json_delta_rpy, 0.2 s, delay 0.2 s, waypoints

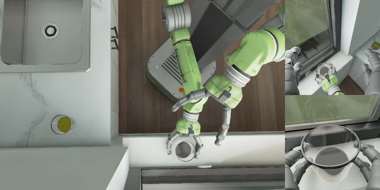R 492 285 57, 74 52 -42, 58 -82 0, 92, tips 19 -54 146, 18 54 147, -18 54 147, -18 -54 147. L 414 193 370, 84 13 -52, 9 -99 -10, 126, tips 18 74 147, 18 -74 147, -18 -74 147, -18 74 147. Camera 527 82 1016, -9 -8 -99, -70 72 1

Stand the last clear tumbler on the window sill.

{"right": {"position": {"x": -14.4, "y": -13.8, "z": 10.0}, "rotation": {"roll": -0.1, "pitch": 0.2, "yaw": 0.0}, "grip": 0.87, "thumb": {"thumb_x": 0.0, "thumb_y": -10.9, "thumb_z": 0.6}, "index": {"index_x": 0.0, "index_y": 10.7, "index_z": 0.0}, "middle": {"middle_x": 0.0, "middle_y": 10.8, "middle_z": 0.0}, "ring": {"ring_x": 0.0, "ring_y": -10.6, "ring_z": 0.0}}, "left": {"position": {"x": 0.1, "y": -0.4, "z": 0.1}, "rotation": {"roll": 0.5, "pitch": 0.6, "yaw": -0.1}}}
